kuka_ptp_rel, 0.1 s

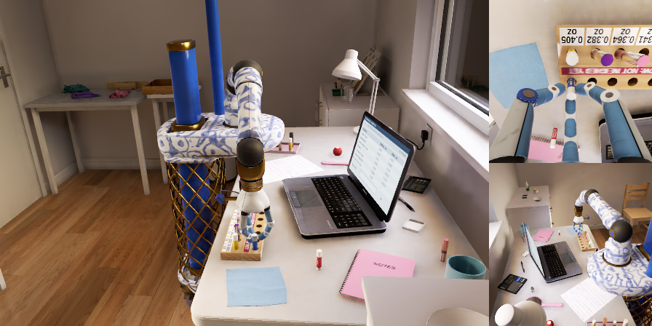R joints 76 70 -8 54 8 56 -144, 169 -607 73, -1 0 -100, 50 87 0, 20, tips 0 -18 146, 14 9 146, -16 9 146. Torso joints 574. Base. Camera 307 -1600 695, -14 92 -37, 99 13 -5

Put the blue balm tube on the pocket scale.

GRIP(12.3)
SET_thumb({thumb_x 0.0, thumb_y 1.1, thumb_z 0.0})
SET_index({index_x -1.6, index_y -1.0, index_z 0.6})
SET_middle({middle_x 1.5, middle_y -0.8, middle_z 0.0})
